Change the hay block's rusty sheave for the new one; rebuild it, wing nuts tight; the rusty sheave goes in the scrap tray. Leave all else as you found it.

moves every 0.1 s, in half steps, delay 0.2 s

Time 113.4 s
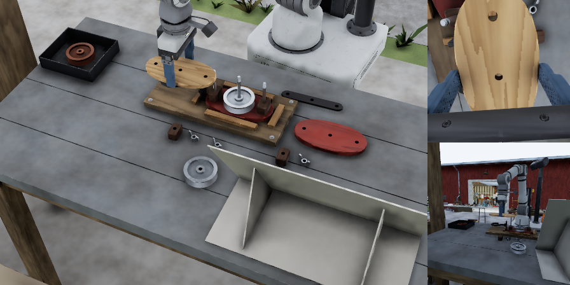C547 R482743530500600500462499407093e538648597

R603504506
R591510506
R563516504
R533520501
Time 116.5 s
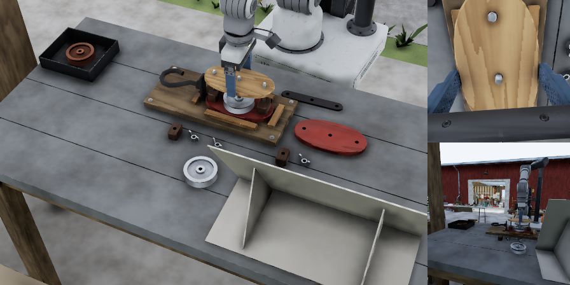C547 R511755531500600500462500407093e546646601

R500538500
R500526500
R500512502
hold
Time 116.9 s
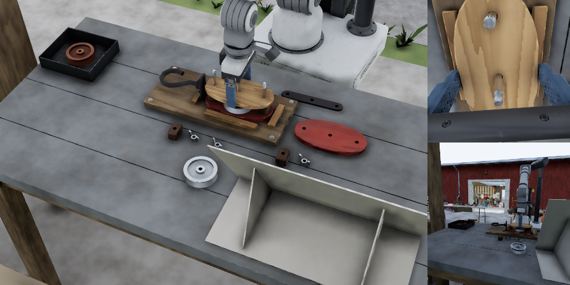C547 R511764531500600500462500407093e543647596

R500502500
hold
R500502500500498500515
R500500500
hold
R500498500
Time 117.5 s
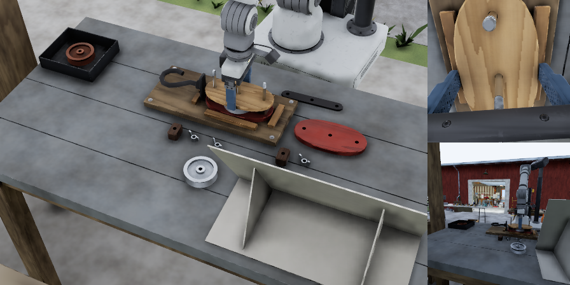C547 R511765531500600500463500407093e543647596

hold
hold
hold
hold
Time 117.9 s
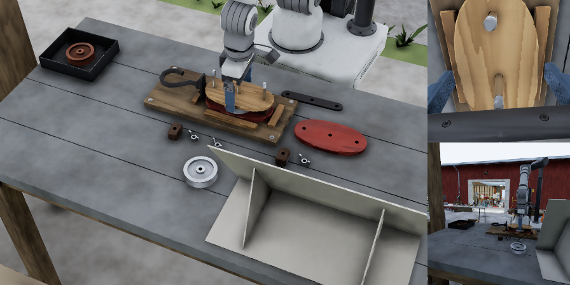C547 R511764531500600500463500407108e543647596

hold
R500486500
R500468500
R500442500
R498424500500500500460
R489420495500500500460
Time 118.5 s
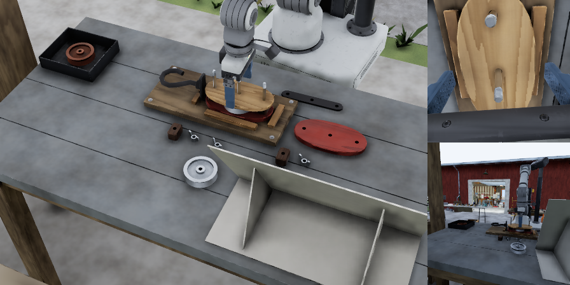C547 R511758531500600500463500407108e545646600

R472430488500502500460
R445454471502502500460
R421480460502500500466
R406496453
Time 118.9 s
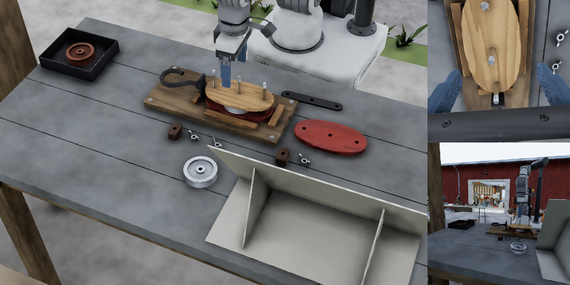C547 R505743528500600500462500407081e546646602

R402504452
R406518455
R411536456
R426556463
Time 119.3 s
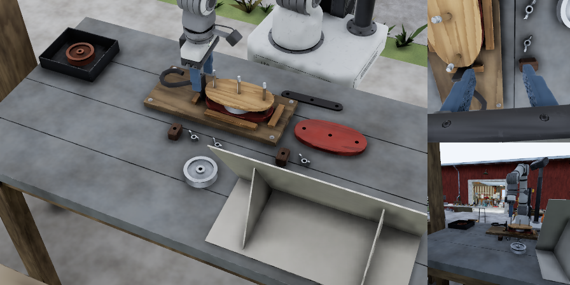C547 R484744518500600500463500407056e534650589

R445572471
R465584482
R482586490
R493568496
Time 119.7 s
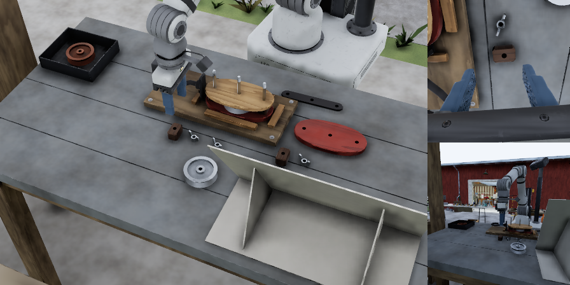C547 R472758512500600500463501407056e522658578

R498542500
R502520502
hold
hold
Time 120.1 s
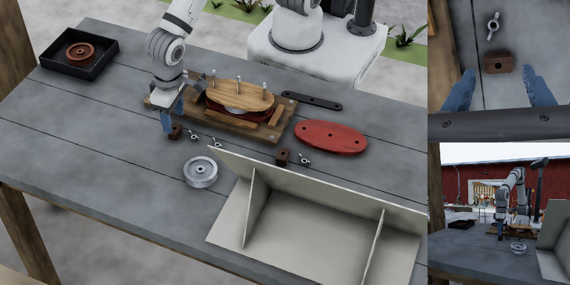C547 R471769512500600500463500407056e519661574

hold
R500508500
R500518498
R500530498
R500536500
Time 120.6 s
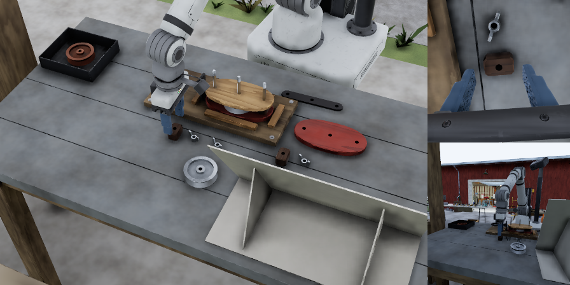C547 R471771512500600500463500407056e519661573

R500532502
R500524500
R500512500
hold
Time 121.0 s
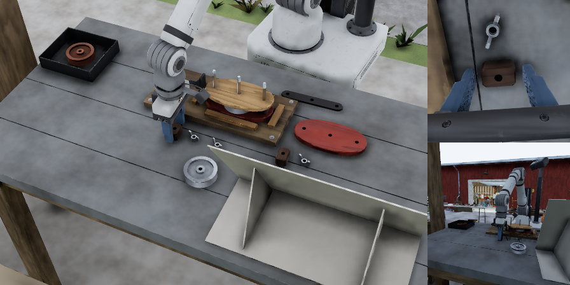C547 R471777512500600500463500407056e517664571

hold
R500500500500500500471
hold
hold
hold
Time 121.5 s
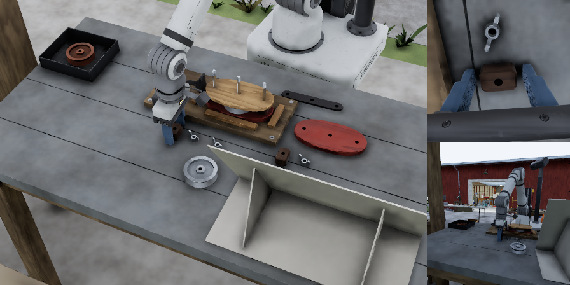C547 R471778512500600500463500407056e517664570

hold
hold
hold
hold
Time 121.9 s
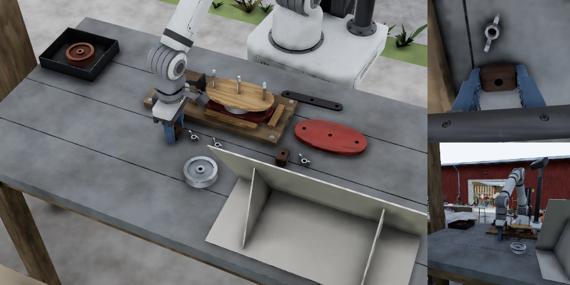C547 R471778512500600500463500407039e517664570

R500486500
R500470500
R502446502
R502430502
R503420503
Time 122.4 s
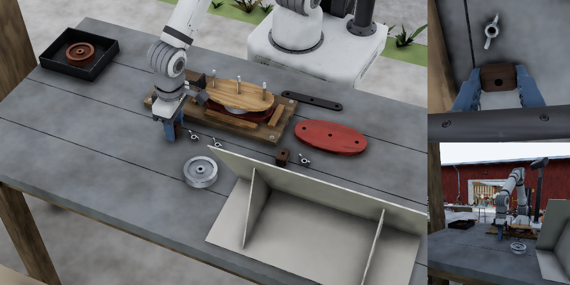C547 R471774512500600500463500407039e519662573

R507418508
R515420516
R523424526
R538436539
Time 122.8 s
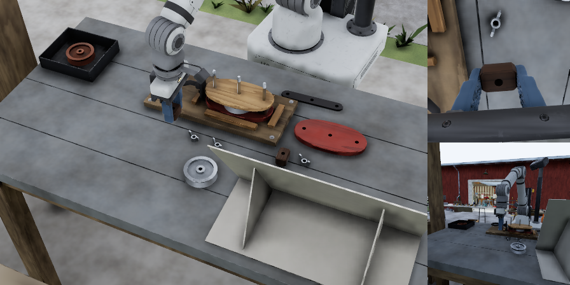C547 R472757513500600500463500407039e524656580

R550448554
R562466565
R567482570
R565498568
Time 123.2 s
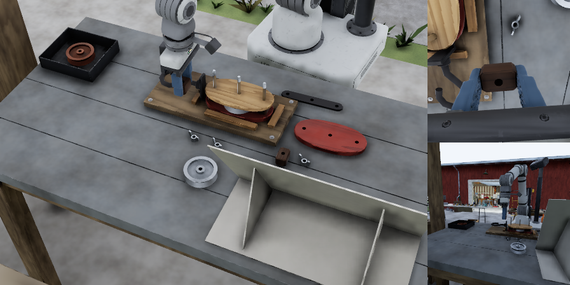C547 R481744522499600500463500407039e535649593

R558508562
R540518542
R520520521
R507514508
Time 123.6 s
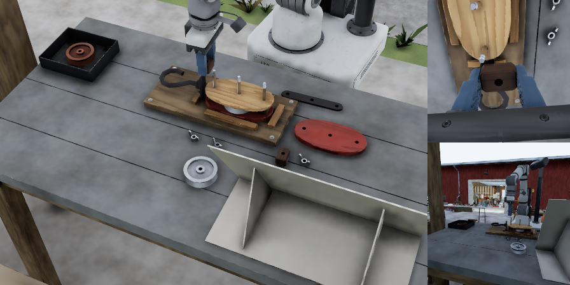C547 R494744536499600500463500407039e545646604

hold
hold
hold
R500502500
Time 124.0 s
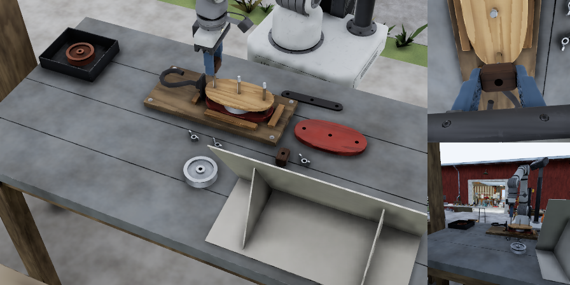C547 R496746538500600500463500407039e545645605

R500506500
R500508500
R500510500
R500510500
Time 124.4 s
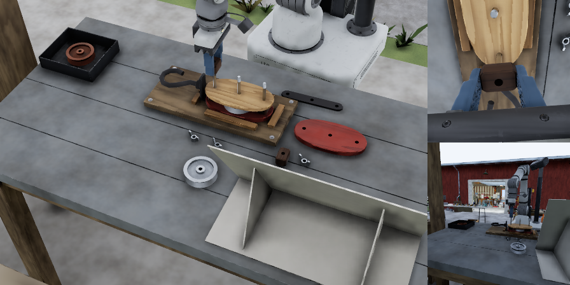C547 R496747538500600500463500407039e544646604

R500508498
hold
R500502500
hold
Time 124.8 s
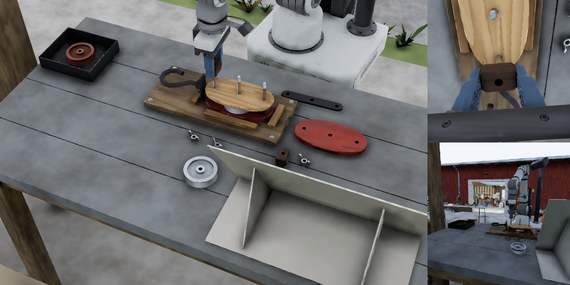C547 R496749537500600500463500407039e544646603

hold
R500506500
R500514500
R500516500
R500514500
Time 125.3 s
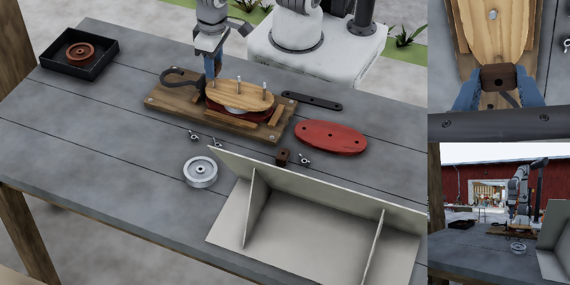C547 R496750538500600500463500407039e543646603

R500508502
hold
R500500500
hold
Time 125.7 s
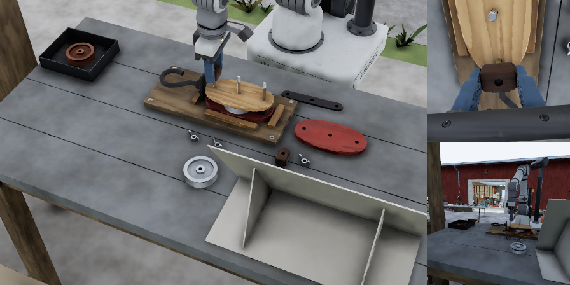C547 R495753538500600500463500407039e543646602

hold
R500508500
R500520500
R500532500
R500538500
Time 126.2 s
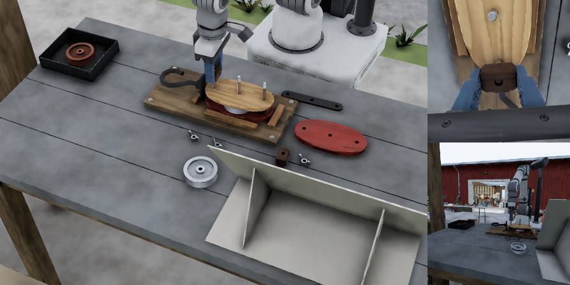C547 R496754538500600500463500407039e542646601

R500532500
R500520500
hold
R500504500
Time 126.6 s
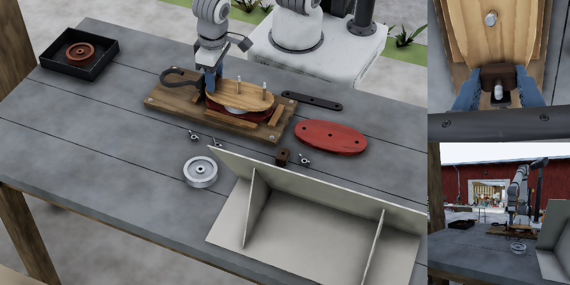C547 R495761537500600500463500407039e540647598

R500502500
hold
R500502500500500500515
R500500500
hold
R500498500
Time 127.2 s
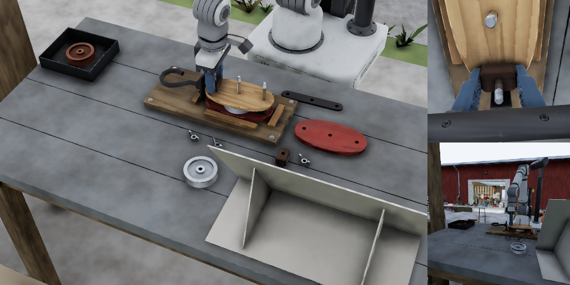C547 R496762538500600500463500407043e540647598

hold
hold
hold
hold
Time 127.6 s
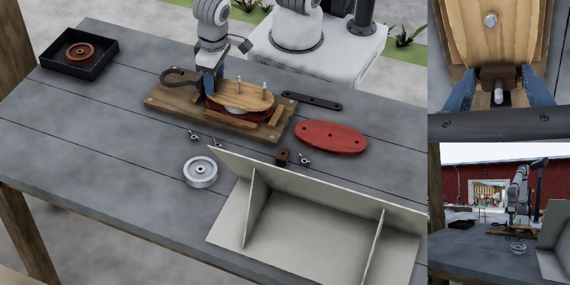C547 R496762538500600500463500407054e540647598

hold
R500484500
R500466500
R500440502
R503424497
R519428480
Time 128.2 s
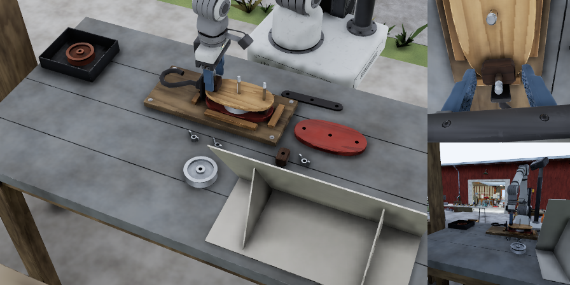C547 R495754538500600500463500407054e542646601

R536446457
R555470436
R568490423
R572498415
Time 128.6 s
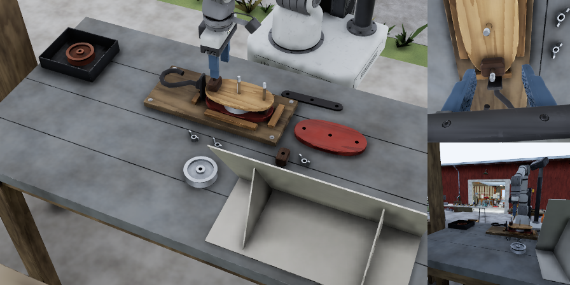C547 R503742529500600500463500407054e546646603

R572500413
R574502414
R574504414
R572514415
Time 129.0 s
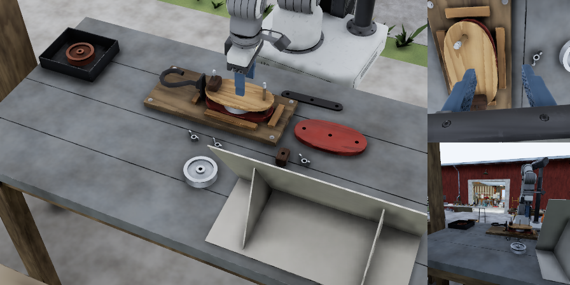C547 R518742511499600501463501407054e546648592

R567530420
R555554434
R544574450
R527586469
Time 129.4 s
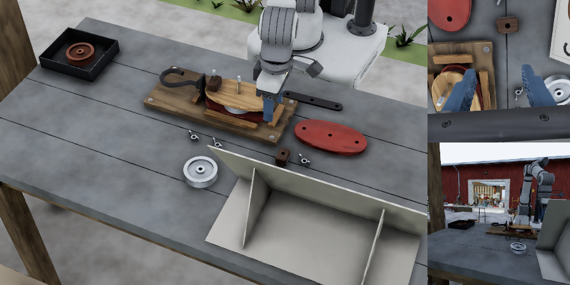C547 R532749494499600501463501407054e547652578

R514588485
R503570495
R500546500
R500522500498500500500
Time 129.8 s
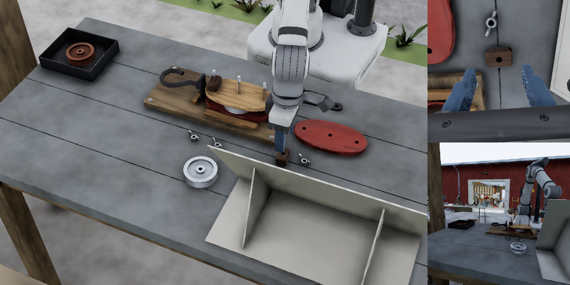C547 R536766490500600501463501407054e547657568

hold
hold
hold
hold
R500508500
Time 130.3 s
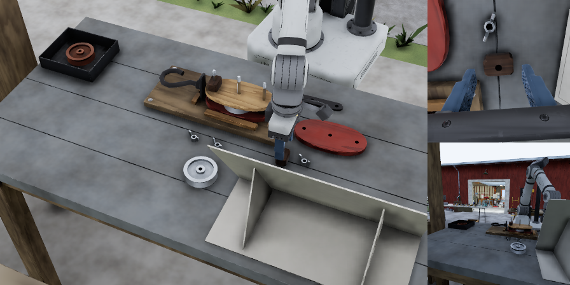C547 R536769490500600500463500407054e546658567

R500518500
R500530500
R498536500
R500534500
R500524500
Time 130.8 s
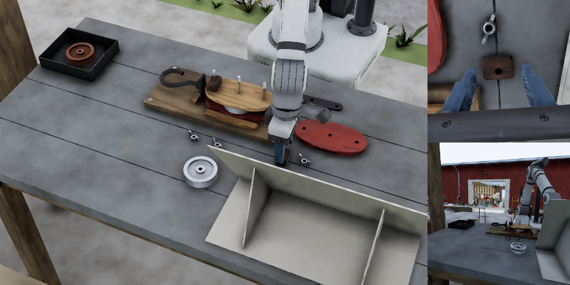C547 R536774490500600500463500407054e546660564

R500512500
hold
R500500500
R500498500500500500473
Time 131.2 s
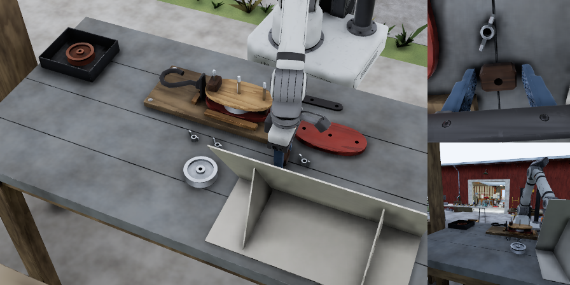C547 R536778490500600500463500407054e546661562

hold
R500500500
hold
hold
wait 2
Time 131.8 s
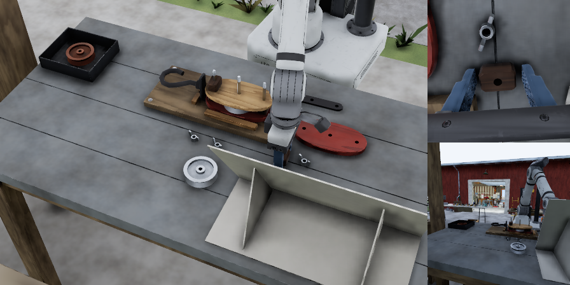C547 R536778490500600500463500407053e546661562

hold
hold
hold
R500486500
R500468500
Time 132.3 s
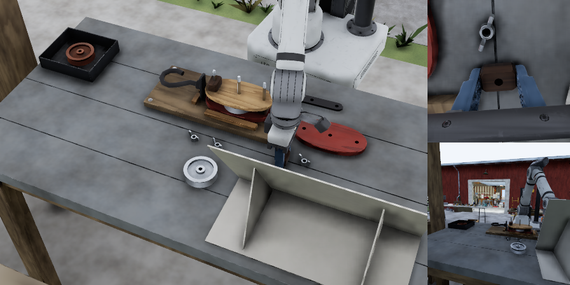C547 R536778490500600500463500407039e546661562

R500444502
R500426502
R499418504
R499416506
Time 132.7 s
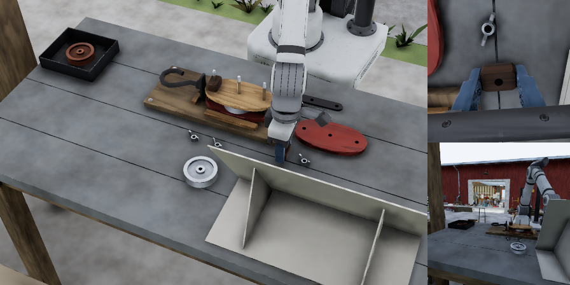C547 R536769490500600500463500407039e547658567

R494418517
R491424533
R486436554
R480450573
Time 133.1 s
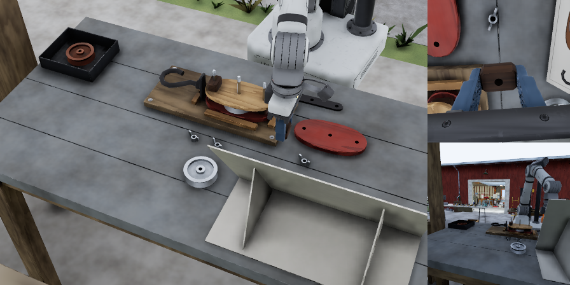C547 R535752493500600500463500407039e548652578

R474468591
R472486598
R473502594
R475510585
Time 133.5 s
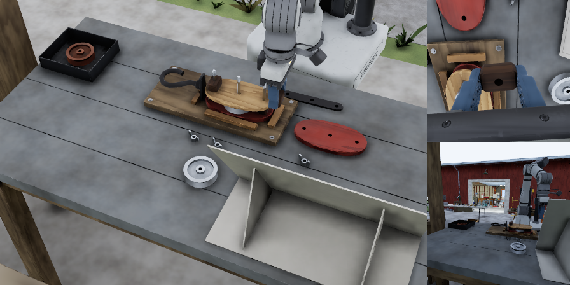C547 R531742509500600499463500407039e549647596

R483518558
R491520531
R496514509
hold
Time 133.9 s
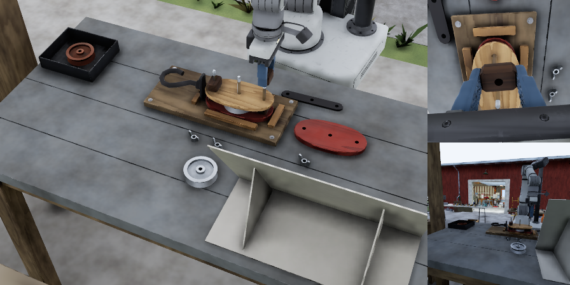C547 R526745525500600500463500407039e550645605

hold
R500500500
hold
R500502500
R500506500
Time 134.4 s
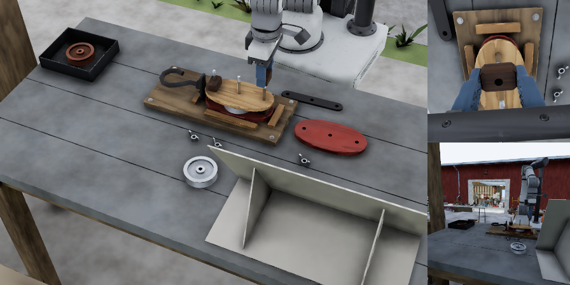C547 R526746525500600500463500407039e550645605

R500508500
R500510500
R500510500
R500508500
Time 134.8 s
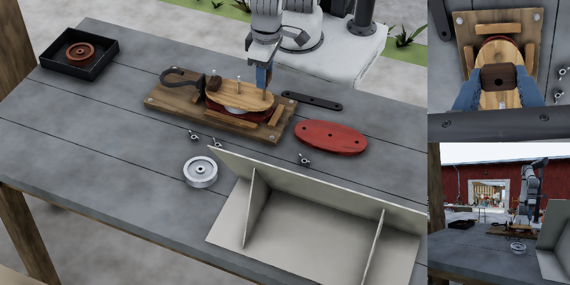C547 R526748525500600500463500407039e550645604

R500504500
hold
hold
R500508500
R502514500
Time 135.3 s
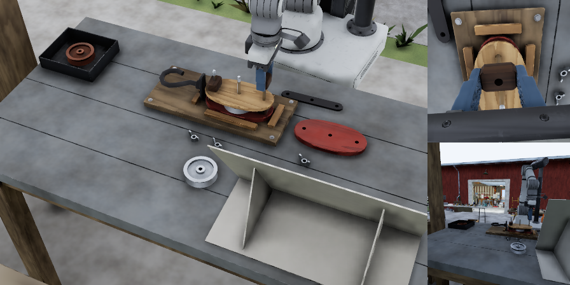C547 R526749525500600500463500407039e550645603

R500516500
R500514500
R500510500
hold
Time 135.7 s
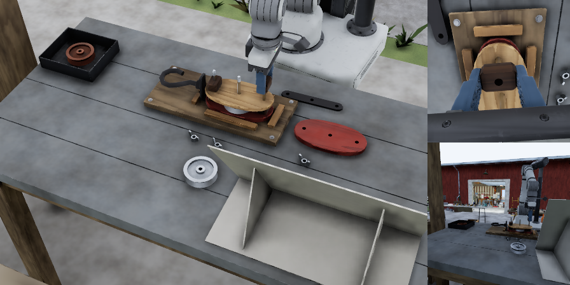C547 R526752525500600500463500407039e549646602

hold
hold
R500508500
R500520500
R500532500
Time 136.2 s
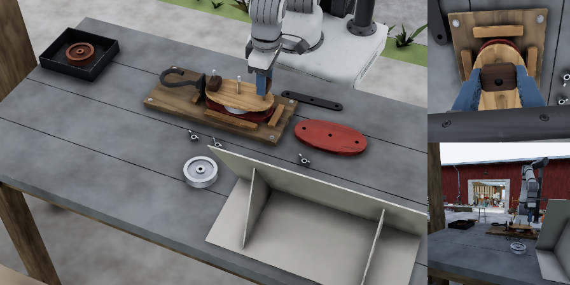C547 R526753525500600500463500407039e549646601

R500538500
R500532500
R500520500
R500510500
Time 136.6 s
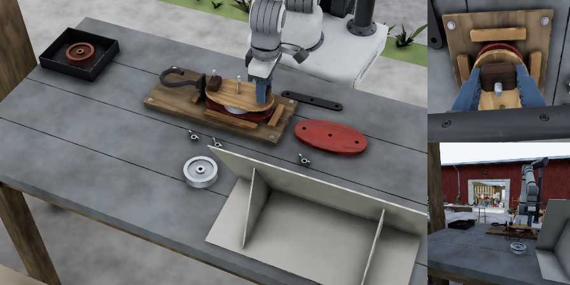C547 R526761525500600500463500407039e548647597

hold
R500502500
hold
R500502500500500500515
R500500500
hold
